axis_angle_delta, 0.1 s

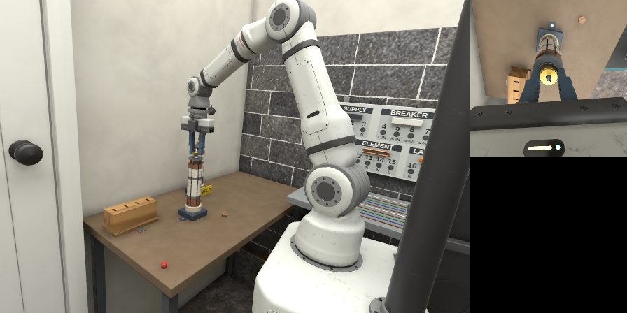R 550 -150 255, 0 0 -100, -100 -10 0, 26. Base. Camera 42 585 450, 42 -88 -23, -89 -45 9

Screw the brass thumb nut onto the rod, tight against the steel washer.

position: 0.0 0.0 0.0; rotation: 0.00 0.00 -1.00 28.0; gripper: 2.3
base: 0.0 0.0 0.0
